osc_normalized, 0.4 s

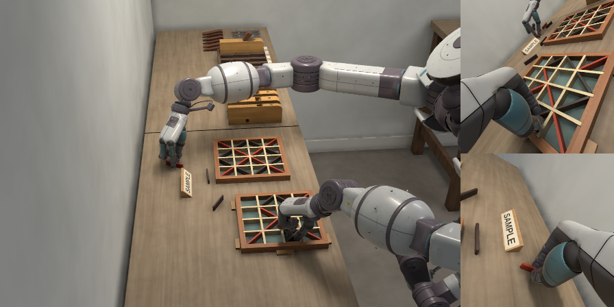R 1004 -223 23, 4 7 -100, 58 81 8, 0, tips 21 46 154, 25 68 156, 9 54 93. L 652 186 27, 5 -6 -100, -82 56 -7, 0, tips 21 -46 152, 24 -71 155, 9 -55 83. Base. Camera 898 1373 1109, -5 -83 -55, -100 7 -2

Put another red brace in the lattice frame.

[0.002, 0.001, -0.001, 0.000, 0.000, 0.000, 1.00, 0.003, 0.005, -0.009, 0.001, -0.001, -0.008, 0.000, 0.005, -0.037, -0.002, 0.000, 0.096, 0.000, 0.000, 0.000, 0.87, 0.004, 0.039, 0.000, -0.003, -0.015, -0.003, 0.000, 0.000, 0.000, 0.000, 0.000, 0.000]
